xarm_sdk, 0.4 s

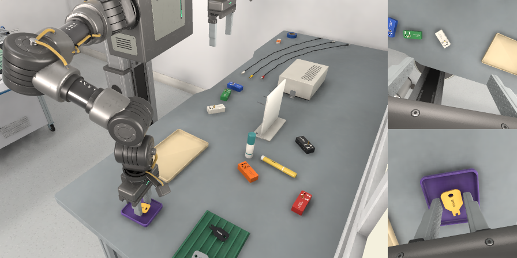R 399 -576 828, -5 0 -100, 6 -100 0, 33. L 380 -73 1126, 0 0 -100, 0 -100 0, 110. Camera 758 -918 1459, -39 68 -62, 87 49 -1
right.set_servo_cartesian([399.5, -576.5, 828.4, -179.8, 2.8, 3.7])
right.set_gripper_position(252)
left.set_servo_cartesian([380.3, -73.3, 1126.5, -180.0, 0.0, 0.0])
left.set_gripper_position(850)

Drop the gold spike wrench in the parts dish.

right.set_servo_cartesian([400.1, -575.9, 832.2, -179.8, 2.8, 3.7])
right.set_gripper_position(304)
left.set_servo_cartesian([380.2, -73.3, 1126.5, -180.0, 0.0, 0.0])
